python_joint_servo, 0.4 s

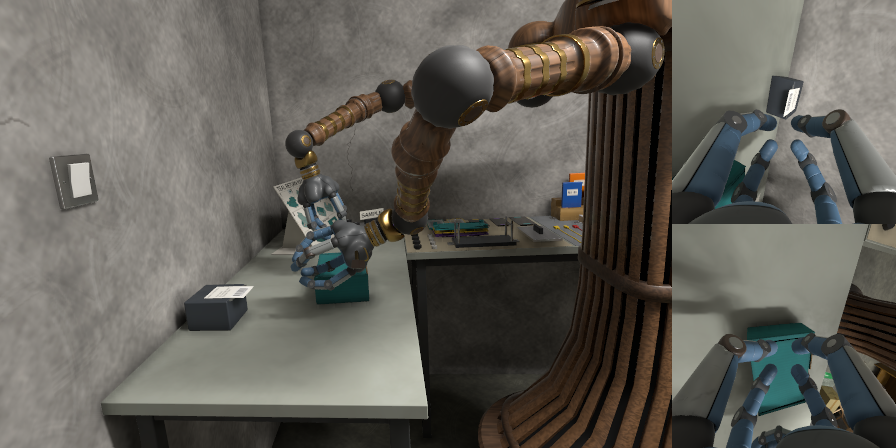R joints 23 94 -111 77 111 -82 -92, 712 -101 945, -28 -2 -96, -74 64 21, 36, tips 0 -27 179, 29 0 179, 0 29 179, -28 0 179. L joints 42 88 -132 120 -7 -77 -2, 749 197 926, 92 3 -40, 19 83 52, 36, tips 0 28 179, 28 0 179, 0 -27 178, -28 0 179. Torso joints 354. Base. Camera 531 1135 1236, 13 -97 -21, -99 -12 -8
right.servo_j([0.394, 1.646, -1.938, 1.335, 1.946, -1.428, -1.603])
right.gripper.move(0.036)
right.move_thumb(0.000, -0.027, 0.179)
right.move_index(0.029, 0.000, 0.179)
right.move_middle(0.000, 0.029, 0.179)
right.move_ring(-0.028, 0.000, 0.179)
left.servo_j([0.731, 1.537, -2.308, 2.100, -0.129, -1.342, -0.041])
left.gripper.move(0.036)
left.move_thumb(0.000, 0.028, 0.179)
left.move_index(0.028, 0.000, 0.179)
left.move_middle(0.000, -0.027, 0.178)
left.move_ring(-0.028, 0.000, 0.179)
torso.move(0.354)
base.move(0.000, 0.000, 0.000)

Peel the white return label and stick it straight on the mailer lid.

right.servo_j([0.389, 1.646, -1.944, 1.327, 1.947, -1.433, -1.605])
right.gripper.move(0.030)
right.move_thumb(0.000, -0.024, 0.178)
right.move_index(0.024, 0.000, 0.179)
right.move_middle(0.000, 0.025, 0.179)
right.move_ring(-0.023, 0.000, 0.179)
left.servo_j([0.740, 1.459, -2.287, 1.903, -0.255, -1.171, -0.232])
left.move_thumb(0.000, 0.029, 0.179)
left.move_index(0.027, 0.000, 0.178)
left.move_middle(-0.001, -0.028, 0.179)
torso.move(0.355)
